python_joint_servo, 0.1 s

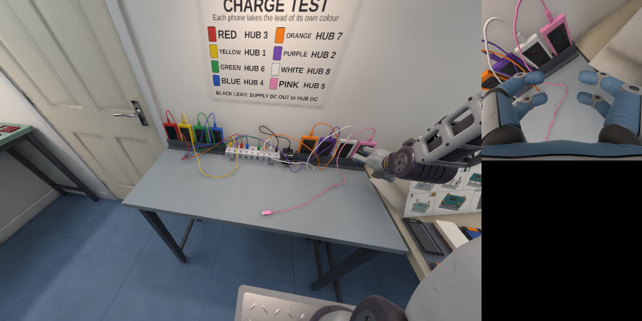R joints 26 21 137 -17 -29 120, 784 -208 1005, 74 -20 -64, -48 -83 -29, 46, tips 19 -31 130, 18 31 130, -18 31 131, -18 -31 130. Torso joints 438. Base. Head 9 42. Camera 281 203 1415, 73 11 -67, 15 -99 0
arm.servo_j([0.448, 0.362, 2.400, -0.291, -0.507, 2.095])
arm.gripper.move(0.046)
arm.move_thumb(0.019, -0.031, 0.130)
arm.move_index(0.018, 0.031, 0.130)
arm.move_middle(-0.018, 0.031, 0.131)
arm.move_ring(-0.018, -0.031, 0.130)
torso.move(0.438)
base.move(0.000, 0.000, 0.000)
head.move(0.151, 0.740)

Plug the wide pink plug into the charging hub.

arm.servo_j([0.410, 0.315, 2.431, -0.218, -0.244, 2.211])
arm.move_middle(-0.018, 0.032, 0.131)
head.move(0.150, 0.740)
